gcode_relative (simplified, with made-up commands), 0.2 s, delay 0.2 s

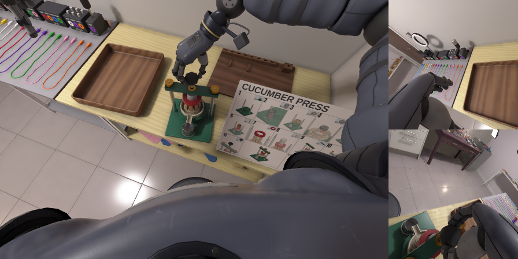R 466 -80 248, 0 0 -100, -13 99 0, 39, tips 16 20 124, 24 73 125, 6 74 125, -10 43 56, -22 41 51. L 552 269 430, 1 0 -100, -97 -26 0, 96, tips 15 12 123, 21 -106 124, 4 -106 125, -13 -107 122, -28 -104 102. Base. Head -12 66. Camera 108 -12 653, 40 -8 -91, -21 -98 0

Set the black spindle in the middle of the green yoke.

T1 G91 G1 X0.4 Y-0.2 Z-2.9 A0.0 B0.0 C0.0 S24.0
